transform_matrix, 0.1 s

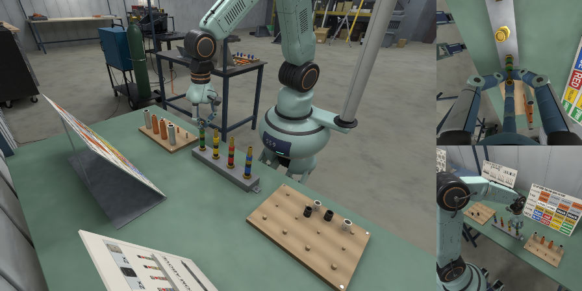R 403 -103 136, 1 0 -100, 78 -63 1, 6, tips 0 -11 146, 11 4 146, -9 6 146. Base. Camera 833 404 496, -59 -58 -56, -71 70 2
matrix: 0.626 0.779 0.005 0.403 0.779 -0.626 -0.002 -0.103 0.002 0.005 -1.000 0.136; gripper: 0.006; thumb: 0.000 -0.011 0.146; index: 0.011 0.004 0.146; middle: -0.009 0.006 0.146
base: 0.000 0.000 0.000

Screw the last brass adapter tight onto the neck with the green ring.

matrix: 0.758 0.652 0.005 0.404 0.652 -0.758 -0.003 -0.103 0.002 0.005 -1.000 0.137; thumb: 0.000 0.006 0.136; index: -0.012 -0.004 0.131; middle: 0.011 -0.009 0.130
